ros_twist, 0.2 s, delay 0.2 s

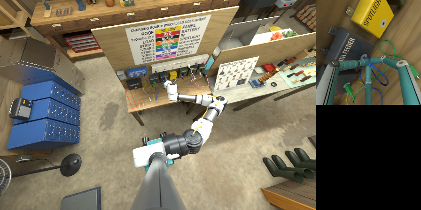R 661 -251 82, 72 -2 -70, -70 -2 -72, 6, tips 0 -5 197, 10 6 198, -10 6 198. Base. Camera 37 -23 1049, 37 -9 -93, -24 -97 0

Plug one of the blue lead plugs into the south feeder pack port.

twist: {linear: {x: 0.004, y: -0.002, z: 0.006}, angular: {x: 0.00, y: 0.00, z: 0.00}}
gripper: {position: 0.014}
thumb: {thumb_x: 0.000, thumb_y: 0.000, thumb_z: 0.000}
index: {index_x: 0.000, index_y: 0.000, index_z: 0.000}
middle: {middle_x: 0.000, middle_y: 0.000, middle_z: 0.000}
cmd_vel: {linear: {x: 0.000, y: 0.000}, angular: {z: 0.00}}
